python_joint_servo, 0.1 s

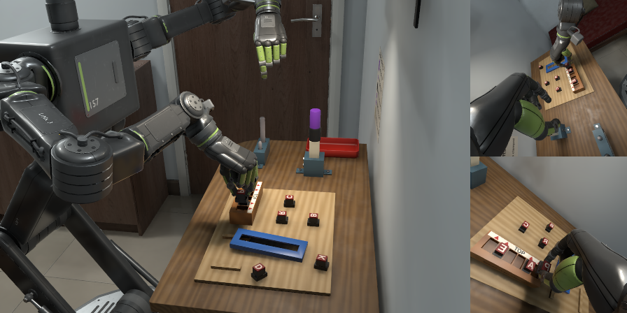R joints 78 30 -91 118 -140 82 -98, 455 -37 83, 2 0 -100, 99 15 2, 5, tips 15 32 124, 16 59 125, 6 45 62, -10 43 56, -22 41 51. L joints 107 64 -86 106 119 -74 -26, 427 217 283, 0 1 -100, -34 94 1, 20, tips 15 -22 124, 15 -71 125, 7 -43 74, -10 -40 66, -21 -39 60. Torso joints 407. Base. Camera 807 -883 625, -35 82 -44, 93 37 -5
right.servo_j([1.365, 0.528, -1.583, 2.059, -2.441, 1.439, -1.708])
right.gripper.move(0.005)
right.move_thumb(0.015, 0.032, 0.124)
right.move_index(0.016, 0.059, 0.125)
right.move_middle(0.006, 0.045, 0.062)
right.move_ring(-0.010, 0.043, 0.056)
right.move_little(-0.022, 0.041, 0.051)
left.servo_j([1.873, 1.124, -1.502, 1.850, 2.073, -1.285, -0.457])
left.gripper.move(0.020)
left.move_thumb(0.015, -0.022, 0.124)
left.move_index(0.015, -0.071, 0.125)
left.move_middle(0.007, -0.043, 0.074)
left.move_ring(-0.010, -0.040, 0.066)
left.move_little(-0.021, -0.039, 0.060)
torso.move(0.407)
base.move(0.000, 0.000, 0.000)

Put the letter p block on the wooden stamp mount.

right.servo_j([1.364, 0.522, -1.584, 2.049, -2.434, 1.445, -1.707])
right.gripper.move(0.000)
right.move_thumb(0.018, 0.058, 0.113)
right.move_index(0.021, 0.035, 0.113)
right.move_little(-0.021, 0.041, 0.051)
left.move_little(-0.022, -0.039, 0.059)
